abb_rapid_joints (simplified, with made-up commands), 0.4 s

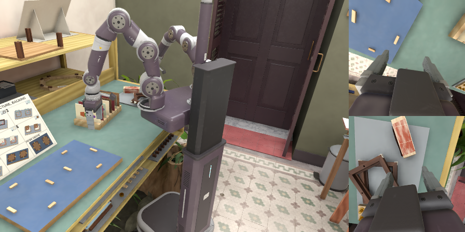R joints 12 47 18 74 33 29 -79, 603 -243 111, 32 20 -93, 63 -78 5, 79. L joints 53 8 25 127 1 21 -15, 220 398 161, 0 -1 -100, 62 -78 1, 94. Torso joints 791. Base. Camera -789 947 786, 60 -65 -46, -71 -70 6
T_ROB_R: MoveAbsJ [12.0,47.1,17.6,74.0,32.9,28.8,-78.9], v10, fine, tool0;
T_ROB_R: g_MoveTo 79.0;
T_ROB_L: MoveAbsJ [53.0,7.8,25.0,126.6,0.8,21.1,-15.2], v10, fine, tool0;
T_ROB_L: g_MoveTo 94.0;
Set_torso [790.8];
Set_base [0.0,0.0,0.0];

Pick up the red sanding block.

T_ROB_R: MoveAbsJ [8.4,59.3,15.3,57.1,42.4,31.2,-91.3], v300, fine, tool0;
T_ROB_L: MoveAbsJ [53.2,7.7,25.0,126.7,0.8,21.0,-15.4], v10, fine, tool0;
